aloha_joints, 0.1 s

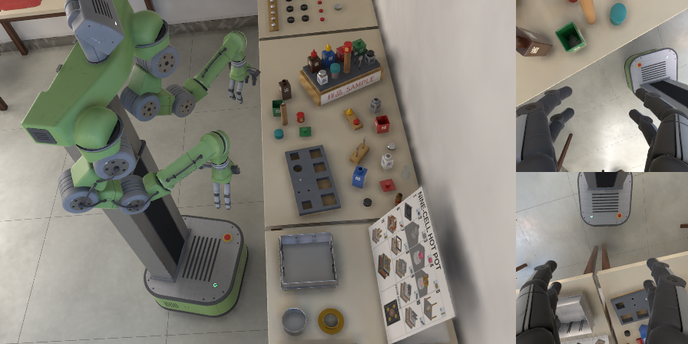R joints -34 -56 91 77 121 146 66, 315 -37 209, 0 0 -100, 0 100 0, 126, tips 18 -74 147, 18 74 147, -18 74 147, -18 -74 147. L joints 56 -43 83 69 54 -141 71, 256 465 176, -1 0 -100, -30 -95 0, 92, tips 18 56 147, 18 -52 147, -18 -52 147, -18 52 147. Torso joints 805. Base. Camera 757 -884 1612, -20 54 -82, 97 20 -11
[0.985, -0.748, 1.442, 1.210, 0.948, -2.457, 1.233, 0.73, 0.018, 0.056, 0.147, 0.018, -0.052, 0.147, -0.018, -0.052, 0.147, -0.018, 0.052, 0.147, -0.600, -0.972, 1.588, 1.338, 2.116, 2.553, 1.145, 1.00, 0.018, -0.074, 0.147, 0.018, 0.074, 0.147, -0.018, 0.074, 0.147, -0.018, -0.074, 0.147, 0.805, 0.000, 0.000, 0.000]

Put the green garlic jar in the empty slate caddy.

[0.921, -0.547, 1.274, 1.147, 0.904, -2.390, 0.921, 0.60, 0.018, 0.049, 0.147, 0.018, -0.041, 0.147, -0.018, -0.041, 0.147, -0.018, 0.041, 0.147, -0.600, -0.971, 1.586, 1.338, 2.117, 2.552, 1.146, 1.00, 0.018, -0.074, 0.147, 0.018, 0.074, 0.147, -0.018, 0.074, 0.147, -0.018, -0.074, 0.147, 0.806, 0.000, 0.000, 0.000]
